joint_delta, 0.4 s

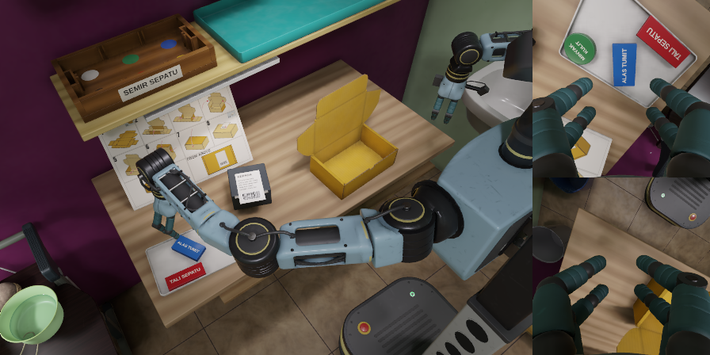R joints 120 72 -120 127 96 -84 -68, 381 -269 936, 0 0 -100, -50 87 0, 30, tips 19 -23 131, 19 23 131, -19 23 131, -19 -23 131. L joints 75 67 -71 58 82 -91 -71, 495 562 905, 0 0 -100, -50 87 0, 59, tips 18 38 131, 19 -38 131, -19 -38 131, -19 38 131. Torso joints 659. Base. Camera -137 624 1786, 56 -29 -78, -52 -85 -5

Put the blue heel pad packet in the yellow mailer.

R500500500500500500500501t500500500i500500500m500500500r500500500 L444484496478509562494499i500499500m500500500r500500500
